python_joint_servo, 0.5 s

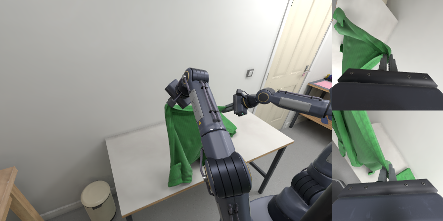R joints -70 8 -51 97 -3 35 -52, 518 -82 500, 68 37 -64, 72 -49 49, 5. L joints -32 8 -10 65 -35 75 132, 524 243 621, 66 11 -75, 64 44 63, 5. Torso joints 589. Base. Camera -78 530 1016, 77 -34 -55, -41 -91 -1
right.servo_j([-1.229, 0.134, -0.891, 1.692, -0.056, 0.615, -0.908])
right.gripper.move(0.005)
left.servo_j([-0.556, 0.139, -0.177, 1.132, -0.617, 1.311, 2.309])
left.gripper.move(0.005)
torso.move(0.589)
base.move(0.000, 0.000, 0.000)

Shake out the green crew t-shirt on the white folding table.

right.servo_j([-1.377, 0.222, -0.954, 1.395, -0.308, 0.881, -0.951])
right.gripper.move(0.007)
left.servo_j([-0.546, 0.120, -0.175, 1.058, -0.603, 1.264, 2.276])
left.gripper.move(0.000)
